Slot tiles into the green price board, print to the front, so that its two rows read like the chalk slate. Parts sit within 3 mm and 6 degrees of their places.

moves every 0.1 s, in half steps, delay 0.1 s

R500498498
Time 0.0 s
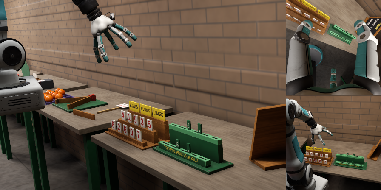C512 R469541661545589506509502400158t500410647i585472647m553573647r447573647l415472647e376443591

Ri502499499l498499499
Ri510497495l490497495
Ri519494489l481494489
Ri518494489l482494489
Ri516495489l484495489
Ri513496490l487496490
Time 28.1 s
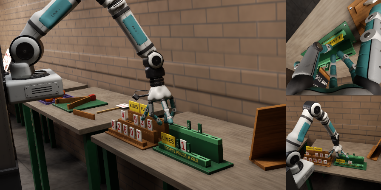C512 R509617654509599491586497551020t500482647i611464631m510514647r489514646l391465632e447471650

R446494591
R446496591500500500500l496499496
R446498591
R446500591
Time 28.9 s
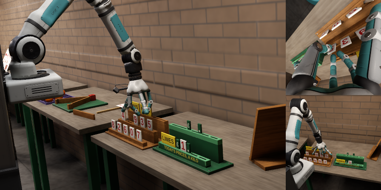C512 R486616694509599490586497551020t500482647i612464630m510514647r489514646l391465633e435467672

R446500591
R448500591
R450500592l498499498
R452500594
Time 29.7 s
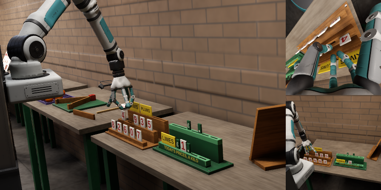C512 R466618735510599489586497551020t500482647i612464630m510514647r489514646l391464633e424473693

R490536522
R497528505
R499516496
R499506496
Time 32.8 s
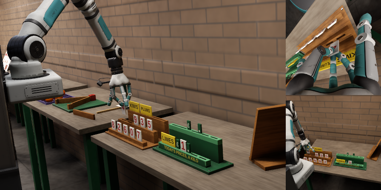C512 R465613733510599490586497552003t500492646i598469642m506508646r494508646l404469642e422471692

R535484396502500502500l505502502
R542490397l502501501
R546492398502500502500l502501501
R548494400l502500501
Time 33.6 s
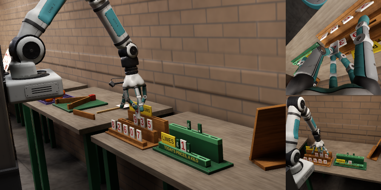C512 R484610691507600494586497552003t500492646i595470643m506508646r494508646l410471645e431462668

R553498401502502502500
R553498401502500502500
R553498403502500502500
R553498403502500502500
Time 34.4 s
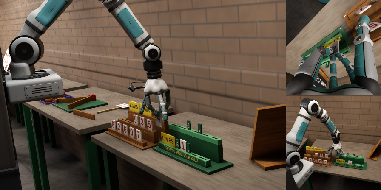C512 R507610650504600499586497551003t500492646i595470643m506508646r494508646l410471645e442466646

R553498403502500502500
R553500405
R558502408502500500500
R563504409
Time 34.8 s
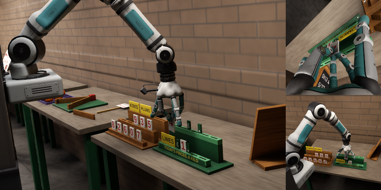C512 R519610629502600501586498551003t500492646i595470643m506508646r494508646l410471645e448471636

R564512417500500500500
R569528430
R555548452
R530562477
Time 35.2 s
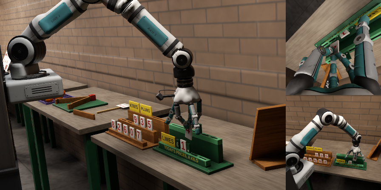C512 R534615613502600502586498552003t500492646i595470643m506508646r494508646l410471645e456482627

R507560496
R498544502
R497524503
R497512503
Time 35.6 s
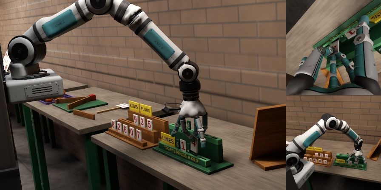C512 R536626611502600501586498552003t500492646i595470643m506508646r494508646l410471645e462493625

Rm488483486r513484487
hold
hold
hold
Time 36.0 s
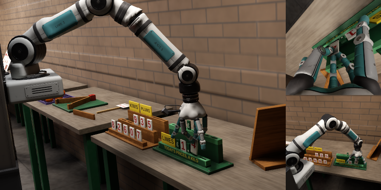C512 R536627612502600501586497551003t500492646i595470643m506508646r494508646l410471645e462494625

hold
R497498503
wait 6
R498500500502502500500
R497502503
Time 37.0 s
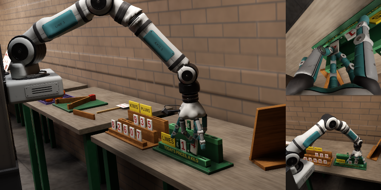C512 R536627612502600501586497551003t500492646i595470643m506508646r494508646l410471645e462494625

R497506503
R498508500
R500506498
R501502496
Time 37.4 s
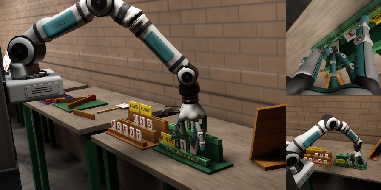C512 R536629612502600502586497551003t500492646i595470643m506508646r494508646l410471645e463495625

R498504498495500497500
R495510503491500494500
R492514512484500491500
R491516514481500490500
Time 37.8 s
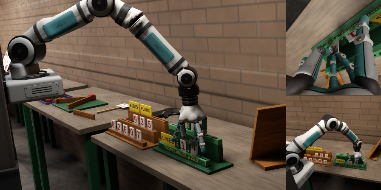C512 R536631612504600499586497551003t500492646i595470643m506508646r494508646l410471645e463495625

R492512510488500492500
R497506503
R498500498500500498500
hold
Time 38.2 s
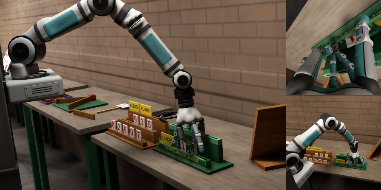C512 R535633614509599490586497551003t500492646i595470643m506508646r494508646l410471645e463494629

hold
hold
Rt500512493i503499498m493491494r507492494
Rt500501500i501500500m500499500r500499500
Rt500499500m500501500r500501500
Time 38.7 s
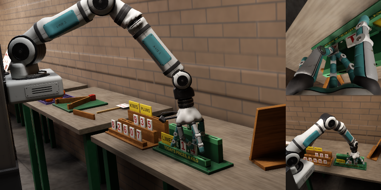C512 R535633614510599490586496551003t500492646i595470643m506508647r494508646l410471645e463494629

Rm500500499
Rt500500499m500500499r500500499
Rt500499499m501501499r499501499l498500499
Rt500495499i504498497m503503499r497503499l495498497
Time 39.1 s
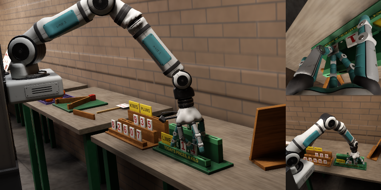C512 R535633614510599490586497551007t500489647i595470643m507509647r493509647l410471645e463494629

Rt500492500i510496493m503505500r497505500l487496492
Ri512496491l485495491
Rt500497501i512496491l485495490
Ri508497493l488496491
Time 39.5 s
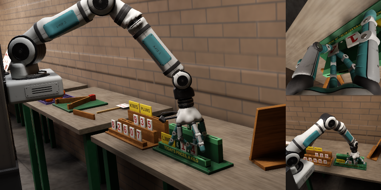C512 R535633614510599490586497551019t500482646i604466637m510514647r490514647l398467638e463494629

Ri507498494
R498492500i506498494l495499496
R498482500i504499496
R493468504i503499497
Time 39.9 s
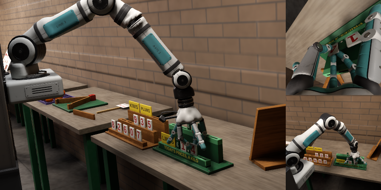C512 R535633614510599490586497551020t500482647i610464632m510514647r490514647l388464630e463493629

R484458512i502499498
R467456529l499499499
R447464548i504499496
R434474565
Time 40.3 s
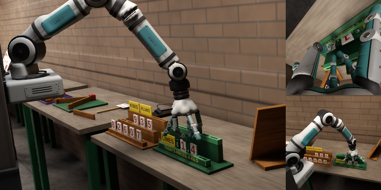C512 R530625618510599490586496551020t500482647i610464632m510514647r490514647l388464630e459486631

R428484577
R428490585
R430496586
R432498586
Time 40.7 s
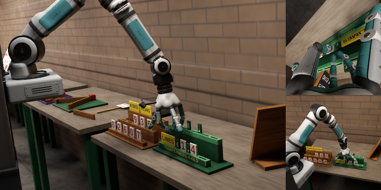C512 R516622635510599490586496551020t500482647i611464631m510514647r490514647l387463629e453476639

R430498586500500502500
R430498586
R432500586
R433502588
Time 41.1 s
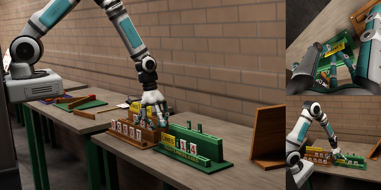C512 R501622653510599490586497551020t500482647i611464631m510514647r490514647l387463629e447471650

R435502587
R435504587
R435508587
R439514589
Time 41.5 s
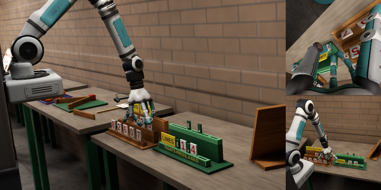C512 R488623673510599489586497551020t500482647i611464631m510514647r490514647l387463629e442468661

R441522588500500502500
R449530578
R462538561
R475538538
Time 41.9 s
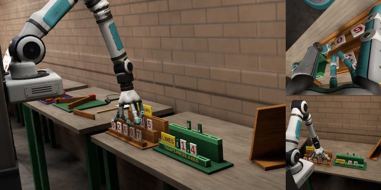C512 R476628691509599489586498551020t500482647i611464631m510514647r490514647l387463629e438471674

R489532515
R496522501
R499512496
R500504498
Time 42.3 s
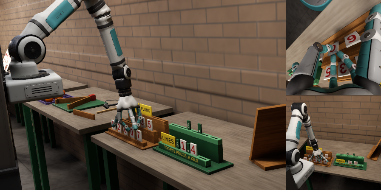C512 R474635694509599489586498551020t500482647i611464631m510514647r490514647l387463629e440476680

hold
hold
hold
hold
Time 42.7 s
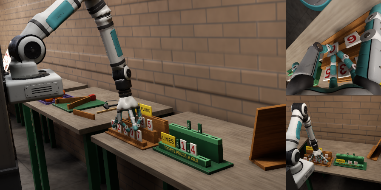C512 R474635694509599490586498551020t500482647i611464631m510514647r490514647l387463629e440477680

R499498496
R501498494
hold
hold
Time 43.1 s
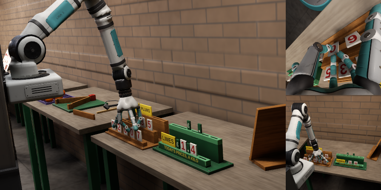C512 R475635694509599490586498551020t500482647i611464631m510514647r490514647l387463629e441477680

hold
Rt500503500i502499498m499498500r501498500
Rt500506500m497495500r503496500
hold
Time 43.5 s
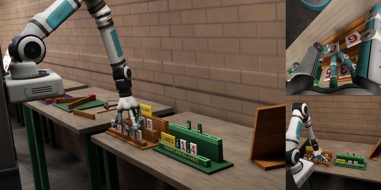C512 R475635694509599490586498551018t500484647i611464631m510514647r490514647l387463629e441477680

Rt500506500m496495500r503495500
Rt500506500m496495500r503495500
Rt500506500m496495500r503495500
Rt500502499m497496500r502498499
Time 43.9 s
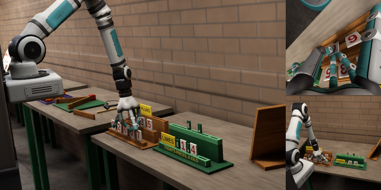C512 R475635694509599490586498551007t500490648i611464631m507509648r493510648l387463629e441477680

Rt500510493i499500500m494492493r506492493l501501501
Rt500519486i497501503m489485487r511486488l504502504
Rt500524482i494502505m486482483r514482485l507503506
R500496498i494502505r513483486l506502505
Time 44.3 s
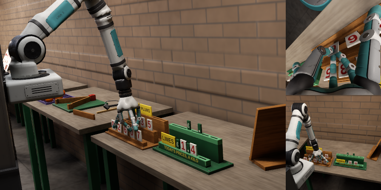C512 R475635694509599490586498551003t500491646i608465634m506508647r494508646l389464631e441477680

R497486497t500522484i494502505m487482485l506502505
R497472497i494502504l506502505
R499454496l506502505
R501438494l506502504
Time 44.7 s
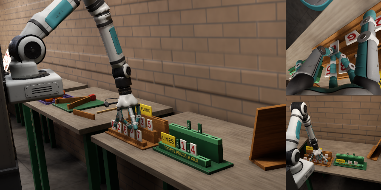C512 R474631694509599490586498551003t500492646i601467639m505508647r494508646l396467637e439475679

R510424479l503501502
R520420459
R533428436498500498500l503501501
R544442417
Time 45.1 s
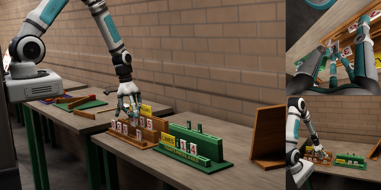C512 R478616688509599490586497551003t500492646i595469643m505508647r494508646l401468640e432464671

R554458409496500499500
R558470408496500499500r512484487l505501503
R562482407495500497500l506502503
R564488407495500497500
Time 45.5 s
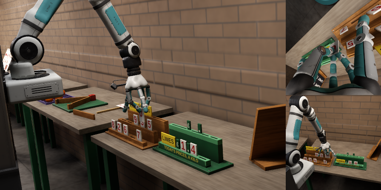C512 R489608669510599488586498551003t500492646i595469643m505508647r494508646l406469643e431460659

R564494407495500497500
R564498407495500497500
R566498408493500495500
R566498408493500495500
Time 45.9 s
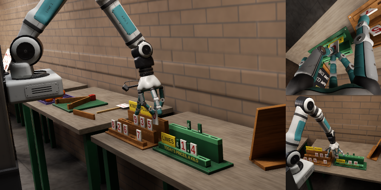C512 R503607650512598485586498551003t500492646i595469643m505508647r494508646l410471645e437462650

R564500409495500495500
R566500408495500497500
R567502410495500497500m487481484l501500500
R569506412495500497500
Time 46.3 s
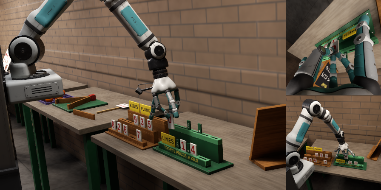C512 R518607630514597481586498552003t500492646i595469643m505508647r494508646l410471645e443466642

R570510414495500497500
R570516416495500497500
R567532422
R560548434
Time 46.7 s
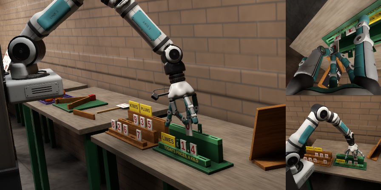C512 R533610612515597479586498552003t500492646i595469643m505508647r494508646l411471645e452475634

R538562457
R519568482
R503554495
R498534500
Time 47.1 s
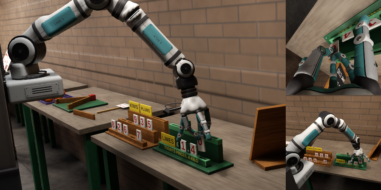C512 R541624604515597479586498552003t500492646i595469643m505508647r494508646l411471645e460488628

R498516502
R498508502
R498502500500502498500
hold
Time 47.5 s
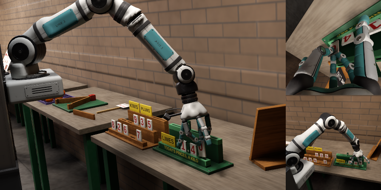C512 R541627604516596478586498552003t500492646i595469643m505508647r494508646l411471645e462492628

hold
hold
Rt500521485m487480483r511484488
R496498501
R497498503
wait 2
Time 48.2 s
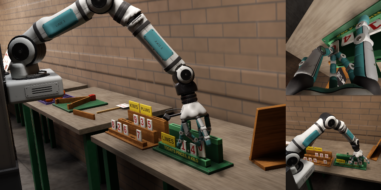C512 R541627604516596478586497551003t500492646i595469643m505507647r494508646l411471645e462492628

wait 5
R498500500
R498504500
R498506500
R497504503
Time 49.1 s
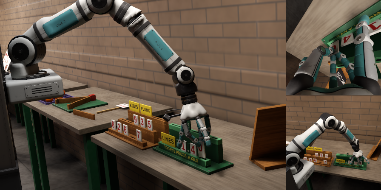C512 R541628604516596478586497551003t500492646i595469643m505507647r494508646l411471645e462492628

R497502505502500500500
R498506500505500503500
R501510494509500506500
R504514489514500509500
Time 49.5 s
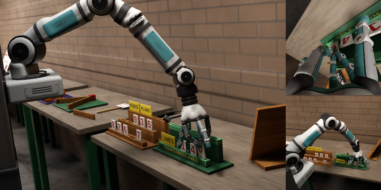C512 R541630605515597480586497551003t500492646i595469643m505507647r494508646l411471645e463493628

R503516487519500510500
R502512491
hold
R498500502502500500500
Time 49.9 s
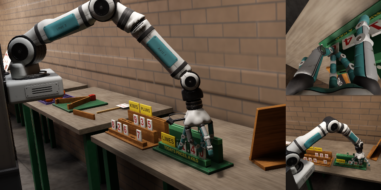C512 R542633603509599490586497551003t500492646i595469643m505507647r494508646l411471645e465499624

hold
hold
hold
Rt500511493i502499499m493489492r505492495
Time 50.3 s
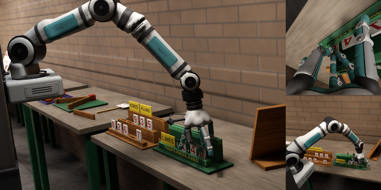C512 R542633603509599490586497551003t500492646i595469643m505507647r494508646l411471645e465499623

Rt500501500i501500500m500499500r500499500
Rt500499500m500501500r500501500
Rm500501500r500501500
Rt500500499m500500499r500501499
Rt500499499i502499499m501501499r499501499l498499499
Rt500495499i505498496m503504499r497503499l494498497
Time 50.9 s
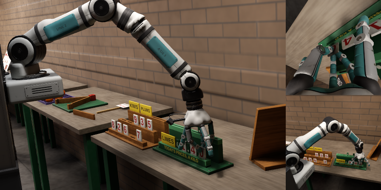C512 R542633603509599490586497551007t500489647i594470644m507509647r492510647l411471645e465499623

Rt500492500i510497493m504505500r497505500l488496493
Ri513496491r498504500l483495490
Rt500496500m502503500l485495490
Rt500499500i508497493
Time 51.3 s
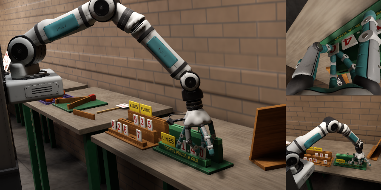C512 R542633603509599490586497551019t500482646i605466637m510514647r490514646l398467638e465499623

Ri506498494l492497494
R498492500i507498494
R498482500i506498495
R496466501
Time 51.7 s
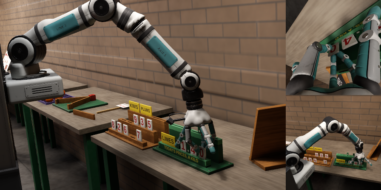C512 R542633603509599490586497551020t500481646i609465633m511514646r490514646l388464630e465499623

R496450501l499500499
R492438512
R486430532498500500500
R477426554496500499500
